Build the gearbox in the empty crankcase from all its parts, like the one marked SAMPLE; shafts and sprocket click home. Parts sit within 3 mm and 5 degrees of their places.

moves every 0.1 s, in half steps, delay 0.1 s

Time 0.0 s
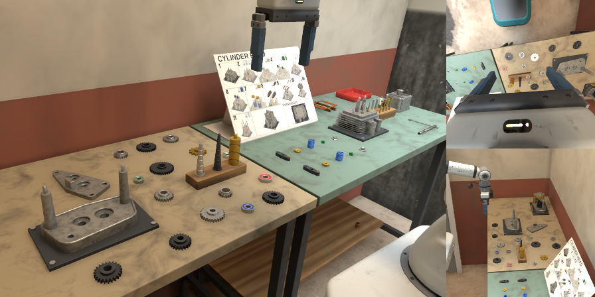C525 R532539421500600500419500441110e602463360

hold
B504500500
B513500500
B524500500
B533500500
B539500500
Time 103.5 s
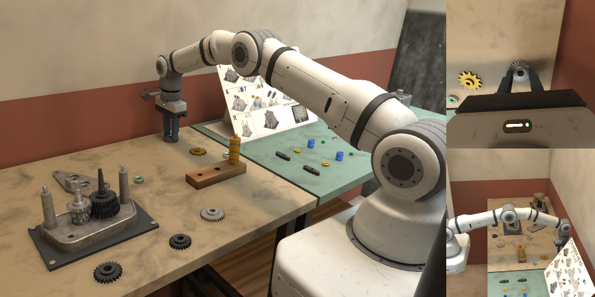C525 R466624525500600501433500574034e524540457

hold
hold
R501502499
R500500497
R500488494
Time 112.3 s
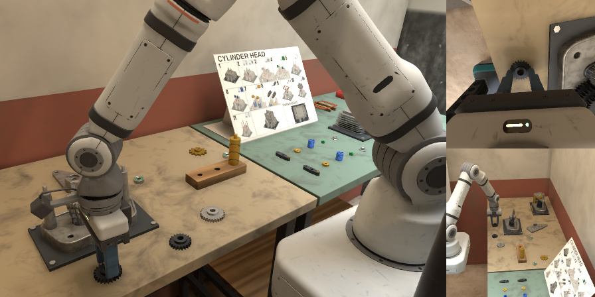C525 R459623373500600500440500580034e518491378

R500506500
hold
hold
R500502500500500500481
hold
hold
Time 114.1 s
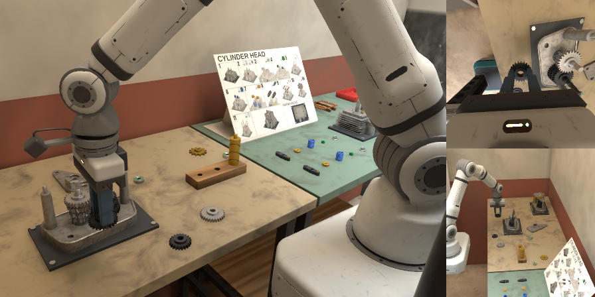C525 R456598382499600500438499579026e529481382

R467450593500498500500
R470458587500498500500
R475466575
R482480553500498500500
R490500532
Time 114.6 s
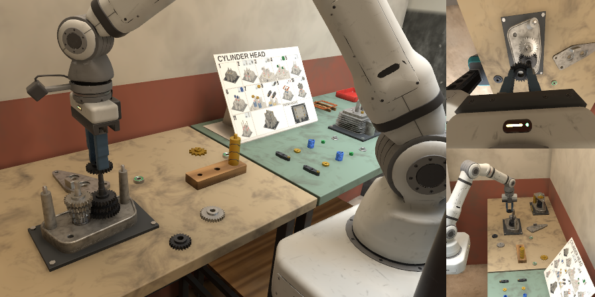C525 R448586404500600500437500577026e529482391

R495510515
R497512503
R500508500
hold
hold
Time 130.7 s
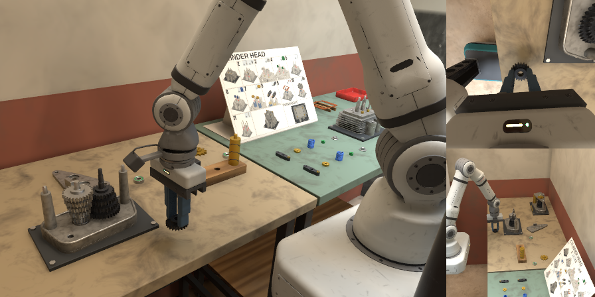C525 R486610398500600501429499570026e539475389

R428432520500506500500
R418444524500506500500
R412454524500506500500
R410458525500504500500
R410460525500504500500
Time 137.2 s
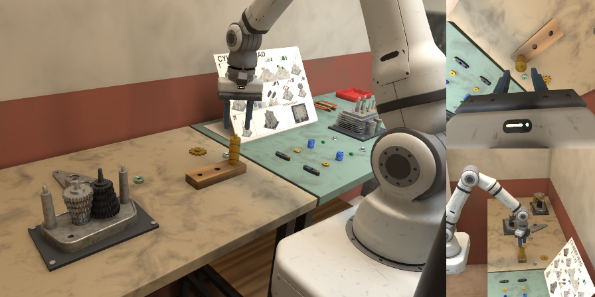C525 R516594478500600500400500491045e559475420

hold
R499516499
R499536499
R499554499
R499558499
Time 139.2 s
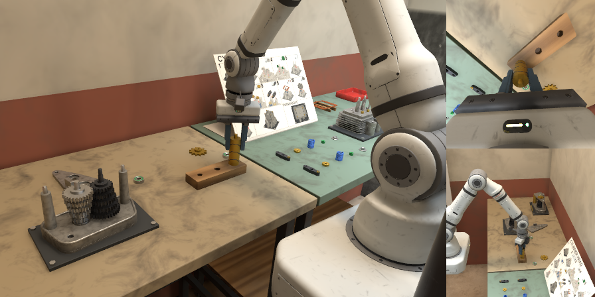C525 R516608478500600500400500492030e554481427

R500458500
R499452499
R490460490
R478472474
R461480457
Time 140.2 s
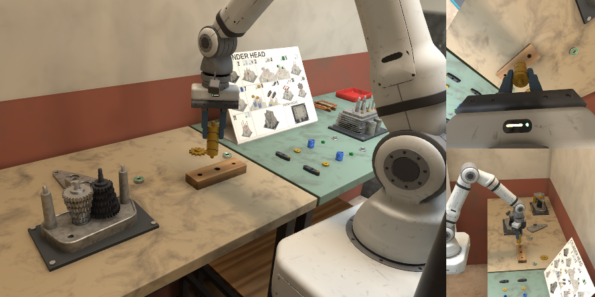C525 R499593459500600500400500492030e553474413

R429476421
R428474419
R428474419
R429476421
R428476422
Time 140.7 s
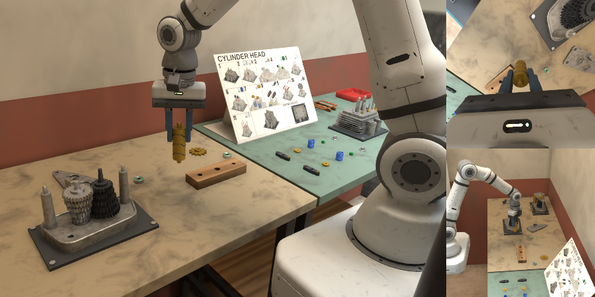C525 R481587437500600500400500492030e548473403

R428476419
R428474419500498500500
R429474421
R429476421
R429476421
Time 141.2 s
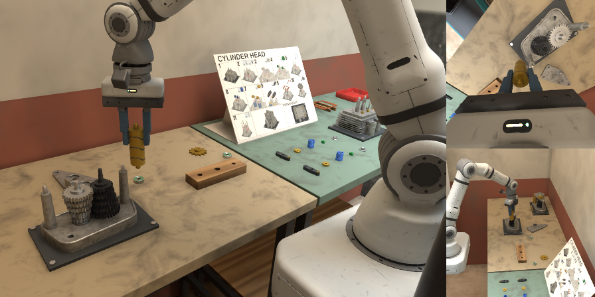C525 R462581416500600501400500491030e541475395

R429474421
R429476421
R433486425
R442502434
R453524448
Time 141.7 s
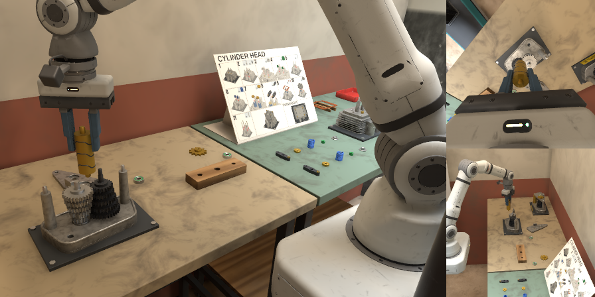C525 R444576395500600501400500491030e531481388

R467546463
R479568478
R492582491
R499578499
R501560499
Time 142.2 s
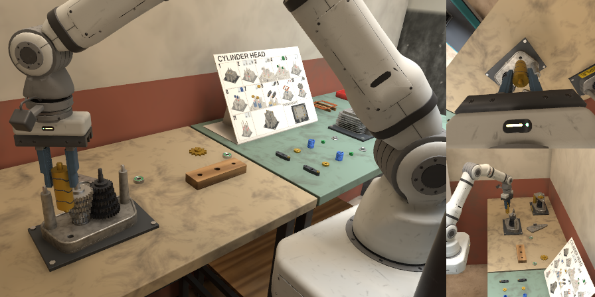C525 R437592388500600500400500491030e520488385

R501538499
R501520501
R501508501
hold
hold
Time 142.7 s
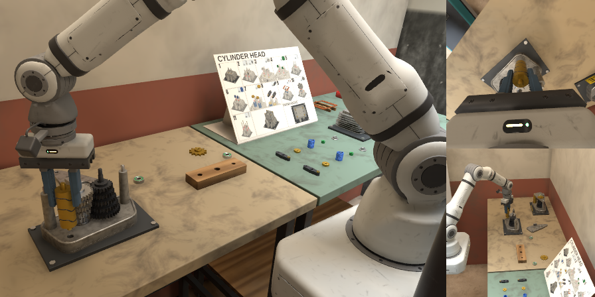C525 R437600388500600500400500491030e517492385

R500498500
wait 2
R500510500
R500522500
R500526500
R500520500
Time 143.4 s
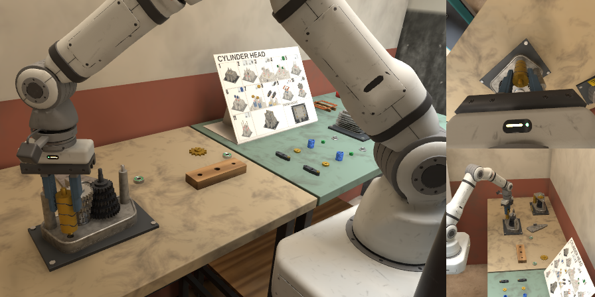C525 R437603388500600500400500491030e515493385

R500516500
R500516500
R500510500
hold
hold
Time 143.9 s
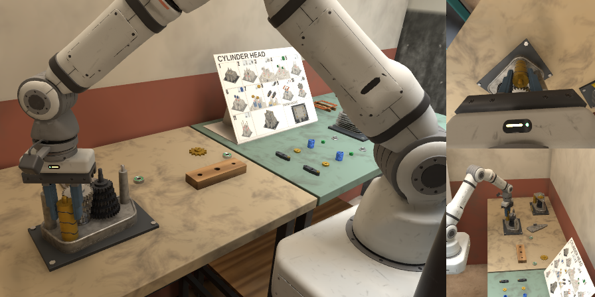C525 R437607388500600500400500491030e514495385

R500500500500500500510
R500500500500500500508
hold
hold
R501488499
R501468499
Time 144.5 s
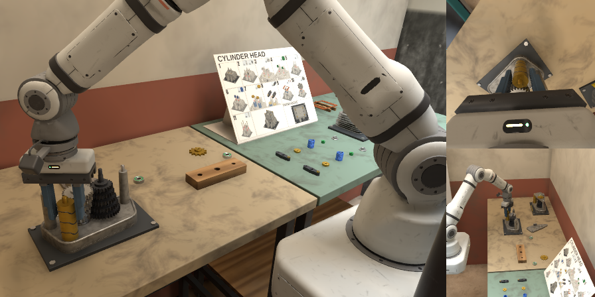C525 R437607388500600500400500491038e513495385

R500444500500498500500
R499426504500492500500
R494426514500484500500
R488446528500478500500
R481476549500472500500
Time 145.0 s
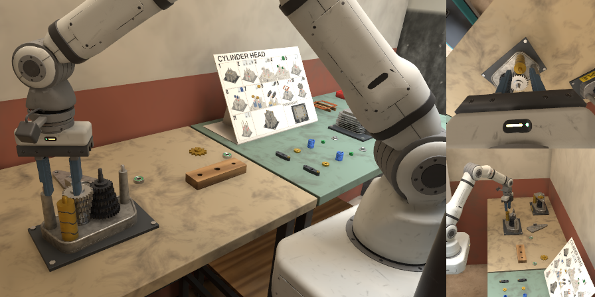C525 R437593389499600500401500485038e519490386

R470504573500468500500
R464520590499468499500
R459526598500466500500
R459528601500466500500
R459528601501466501500
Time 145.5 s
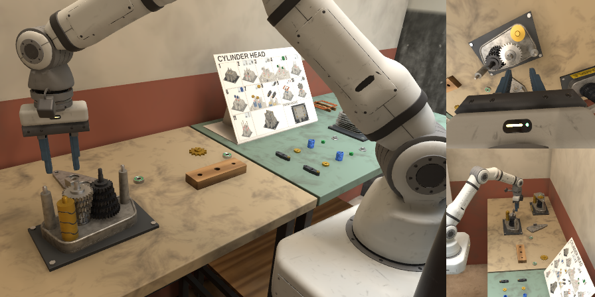C525 R429593409500600500409500458038e513497395

R459530601501466501500
R459528598500466500500
R464532587500466500500
R472542569501470501500
R482546542501476501500
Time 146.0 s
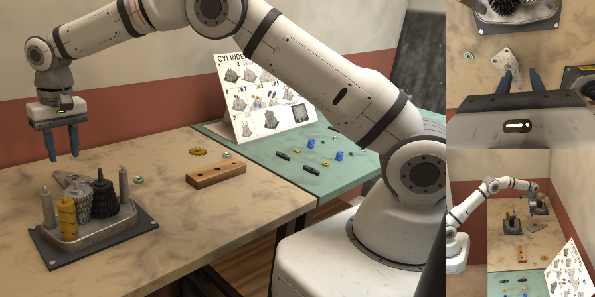C525 R418601434500600499427500432038e503515409

R491546520501480501500
R497538508501488501500
R500524503
R500512500
R499502499500500500500
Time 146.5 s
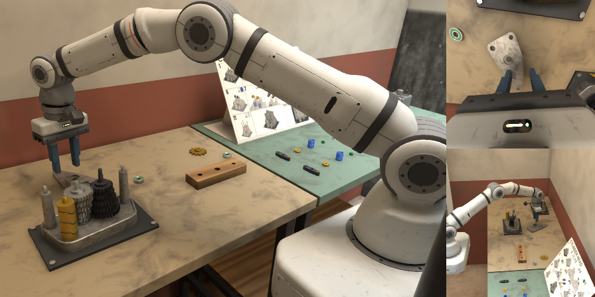C525 R416611441500600500438500422038e500524412

hold
R501498499
hold
hold
hold
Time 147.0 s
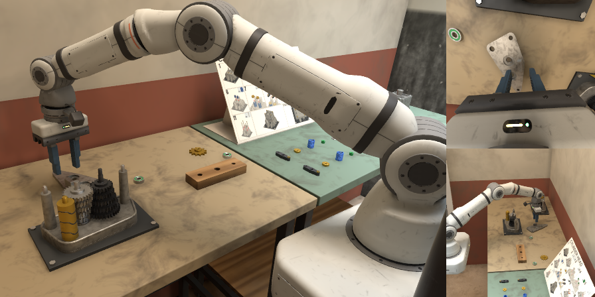C525 R416612440500600500438500422038e500524412

R500512500500500500488
R501526501
R501536501
R500538500
R501532499
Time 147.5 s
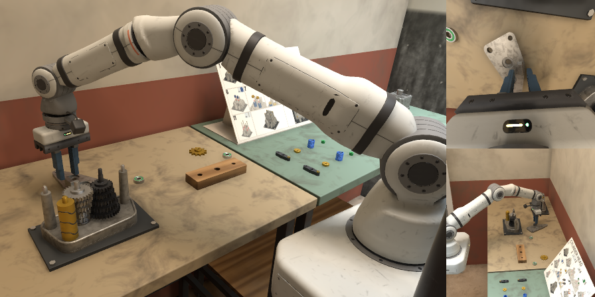C525 R416617441500600500438500422026e499526413

R500522500
R500512500
hold
hold
R501498499
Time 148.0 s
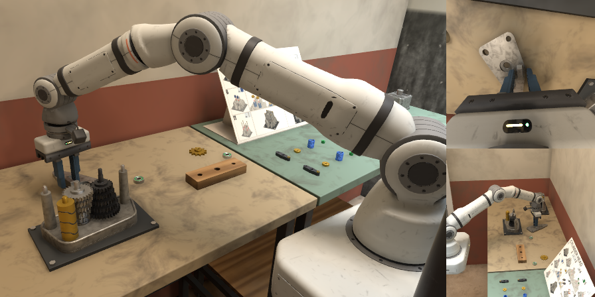C525 R416622441500600500438500422026e498528413

hold
R500500500500500500474
R500500500
hold
hold
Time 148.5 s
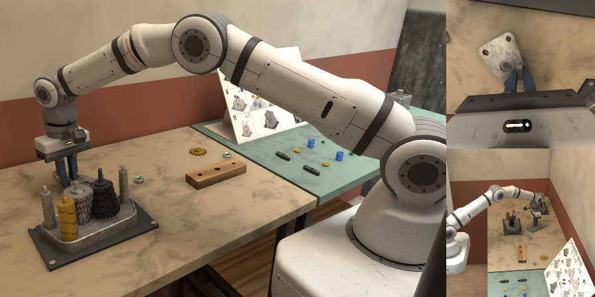C525 R416622441500600500438500422012e498528413

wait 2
R500496500
R500486500500504500500
R500472500500510500500
R501458499500522500500
R503448497500532500500
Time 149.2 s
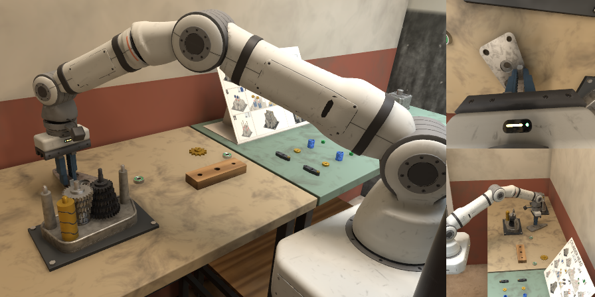C525 R416619441500600500435500424012e498527413

R503446494501536499500
R506448492501536499500
R506452492500538500500
R507454490500538500500
R509456489500538500500
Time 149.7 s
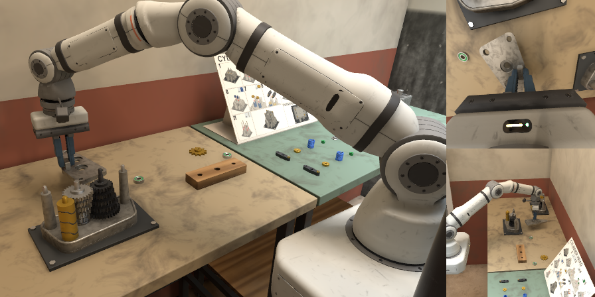C525 R417606439500600500415500448012e501520411

R510460485500538500500
R513462482500538500500
R512464480501538499500
R515468478501538499500
R516470476500538500500
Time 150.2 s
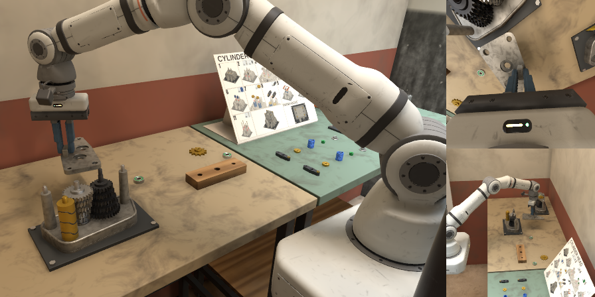C525 R419596435500600500402500481012e505512408

R517472475500538500500
R517474472500538500500
R519476471500538500500
R522478468499538499500
R525482465499538499500
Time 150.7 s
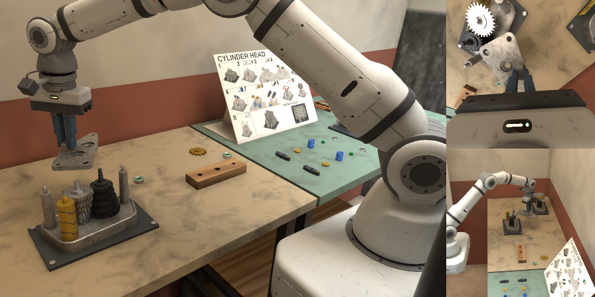C525 R424590428500600501401499516012e510503404

R525484462500538500500
R526482461500538500500
R526480458500538500500
R526482458499538499500
R526484461499538499500
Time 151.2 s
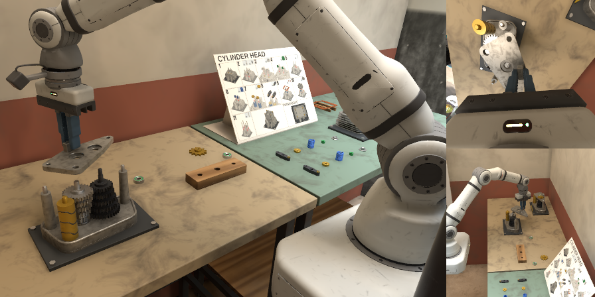C525 R430585418499600500413499550012e516494399

R525486465501536499500
R522488468501532499500
R515498478500526500500
R507508490500518500500
R503512497
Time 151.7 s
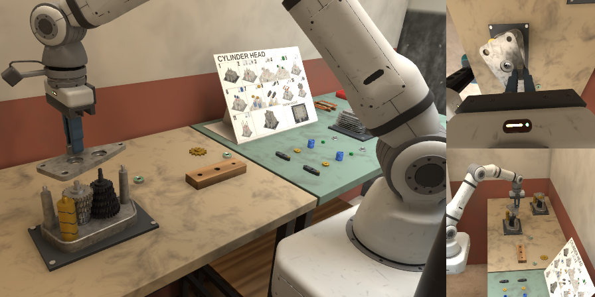C525 R436583410500600501433499574012e521489394

R501510499499502499500
R500506500
hold
hold
hold
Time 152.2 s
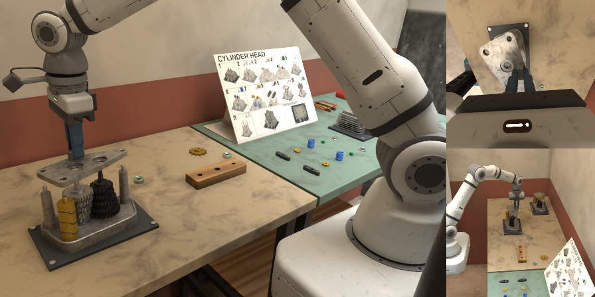C525 R436585409500600500435500576012e520490394

hold
R500512497
R499524496
R499528496
R500522500
R501516501
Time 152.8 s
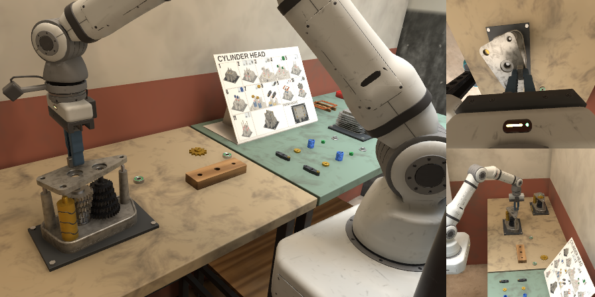C525 R436590409500600500435500576012e519491394

R500514500
R500516500
R500516500500498503500
R500508500
hold
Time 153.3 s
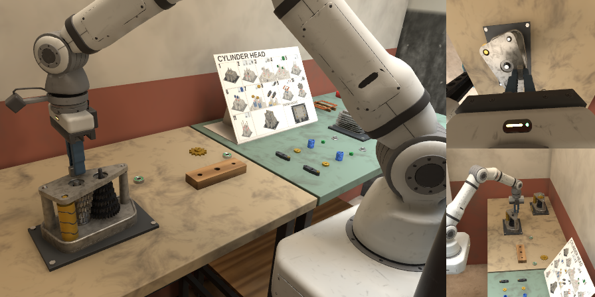C525 R436595409500600500435500576012e517492395

hold
hold
R500500500500500500514
hold
hold
hold
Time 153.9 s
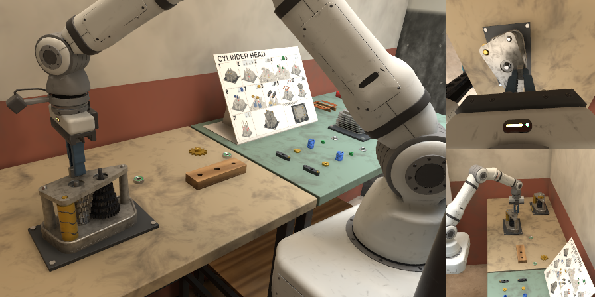C525 R436595409499600500435500576015e517492395

hold
hold
R500498500
R501482501
R501464504
R505464514
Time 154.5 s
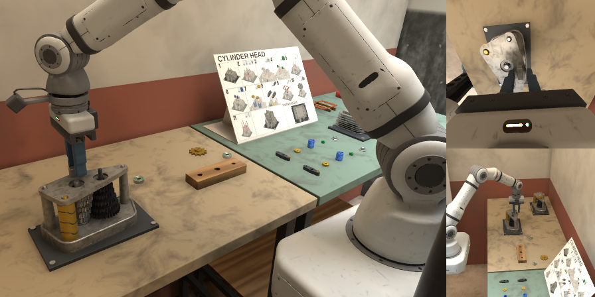C525 R436594409500600500435500576026e518492395

R512476530
R522496554
R531512576
R538522591
R542524598
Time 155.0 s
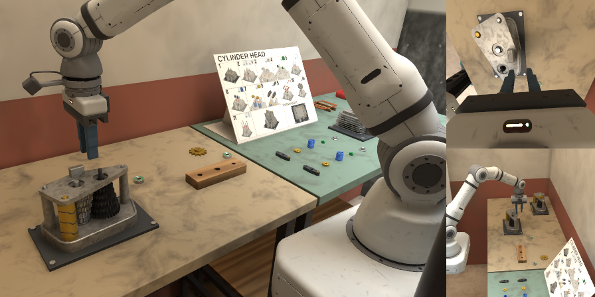C525 R440589420499600500435500576026e521489399

R543526600
R542528598
R538538594501502499500
R534552584
R526570561
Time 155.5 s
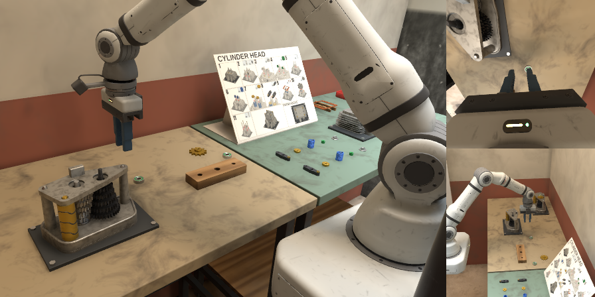C525 R451597446500600500435500576026e524491412

R516578540
R508570520
R504552507
R501530501
R500516500
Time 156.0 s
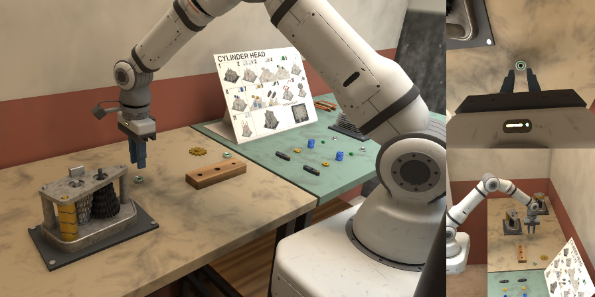C525 R455615456500600500436500577026e520499420

R500506500
hold
hold
hold
R499516499500500500512
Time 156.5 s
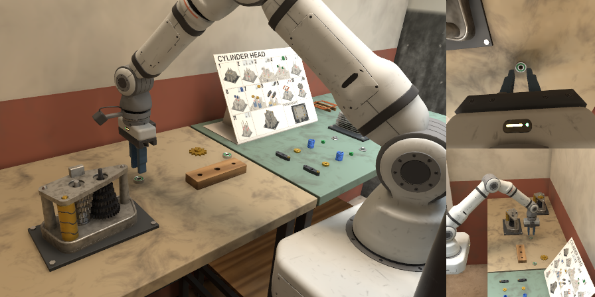C525 R455617456500600500436500577026e519500420

R499532499
R500538500
R500530500
R501516499
hold
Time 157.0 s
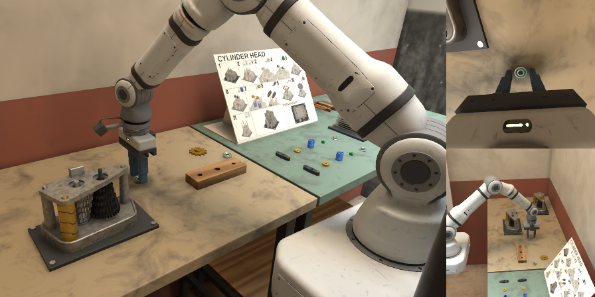C525 R454624456500600500436500577038e516504422

R500500500
hold
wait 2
R500498500500500500480
hold
hold
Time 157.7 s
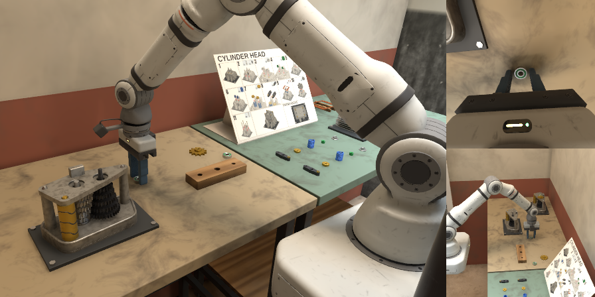C525 R454625456500600500436500577036e516504422

hold
hold
hold
R501496499
R501480499
R500460497
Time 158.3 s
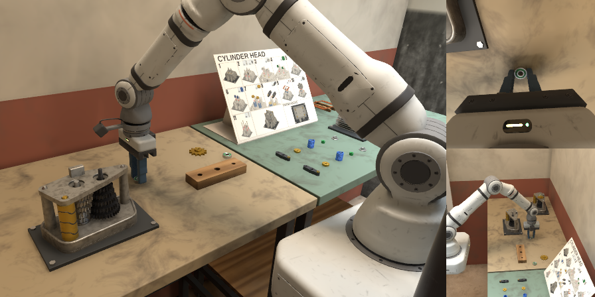C525 R455624456500600500436500577027e516504422

R499434490
R496414482
R495408463
R491412445
R489424428
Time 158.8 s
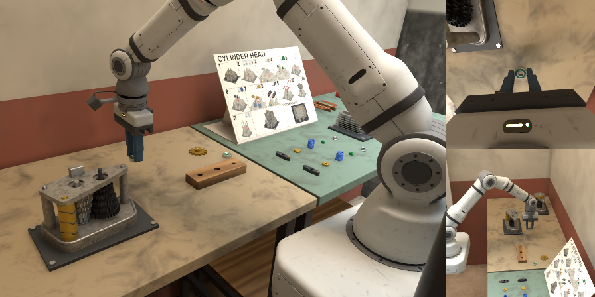C525 R454605450500600501436499577027e522495416

R486438416
R485452406
R483462402
R483466399
R485468404
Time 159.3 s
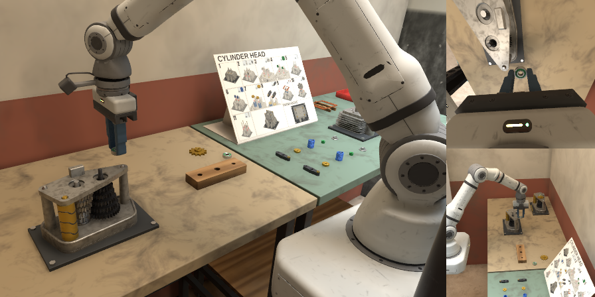C525 R450590426500600501436499577027e527486403

R486474419
R488480436
R492496460
R496508479
R499514493
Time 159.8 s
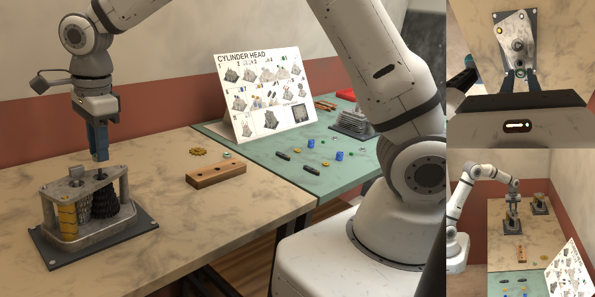C525 R447586409500600501436500577027e528483394

R500512497
hold
R500502500
hold
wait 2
R500512500500500500509
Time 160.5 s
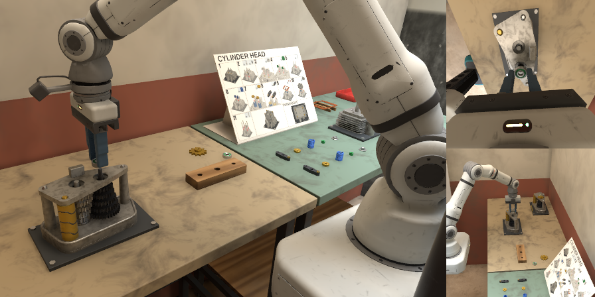C525 R447588409500600500436500577027e527484394

R500526500
R500530500
R500522500
R500516500
R500514500
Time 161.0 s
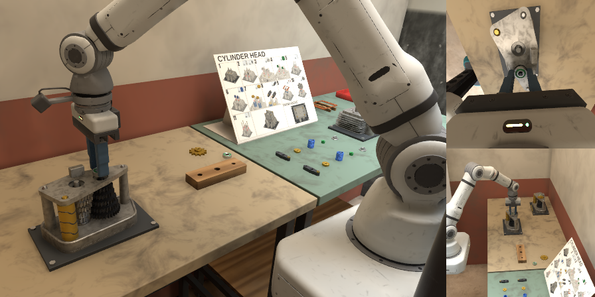C525 R447594409500600500436500577027e525486394

R500512500
R500510500
R500506500
hold
hold
